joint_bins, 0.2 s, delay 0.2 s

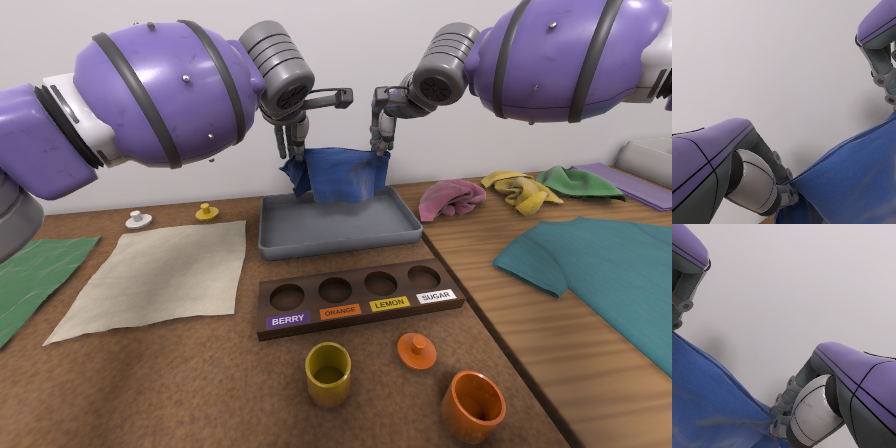R joints -24 139 60 83 74 -42 52, 725 -209 173, 29 2 -96, 96 5 29, 0, tips 16 35 124, 22 48 125, 7 46 124, -12 47 121. L joints 135 9 -85 68 50 -69 61, 724 -46 172, 28 -2 -96, -96 6 -28, 0, tips 17 -41 125, 22 -51 126, 4 -47 125, -13 -47 122. Torso joints 267. Base. Head -12 35. Camera 213 -18 365, 80 -16 -58, -20 -98 0

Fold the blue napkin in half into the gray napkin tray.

122 130 129 120 125 141 124 0 128 128 128 128 128 128 128 128 128 128 128 128 125 127 127 120 124 144 122 0 128 128 128 128 128 128 128 128 128 128 128 128 128 128 128 128 128 128
